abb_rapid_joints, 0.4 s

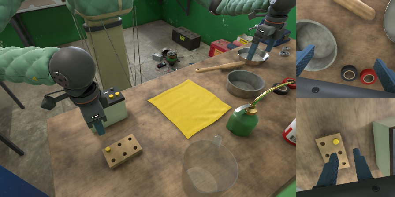R joints 57 46 -59 96 68 -97 -49, 815 -296 1000, -1 0 -100, -100 -3 1, 28. L joints 41 44 -30 95 56 -109 26, 809 420 1020, 0 0 -100, 0 100 0, 110. Torso joints 822. Base. Camera 1150 -290 1396, -64 31 -70, 48 88 -5
T_ROB_R: MoveAbsJ [56.7,45.7,-59.5,95.9,68.0,-97.2,-49.2], vmax, fine, tool0;
T_ROB_R: g_MoveTo 28.0;
T_ROB_L: MoveAbsJ [40.7,44.0,-30.5,94.7,56.3,-109.4,26.5], vmax, fine, tool0;
T_ROB_L: g_MoveTo 110.0;
Set_torso [821.9];
Set_base [0.0,0.0,0.0];

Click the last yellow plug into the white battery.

T_ROB_R: MoveAbsJ [55.5,43.5,-61.9,89.7,65.3,-92.2,-52.2], vmax, fine, tool0;
T_ROB_L: MoveAbsJ [40.7,44.1,-30.4,94.9,56.4,-109.5,26.5], vmax, fine, tool0;
Set_torso [821.0];
Set_base [0.1,0.2,0.0];
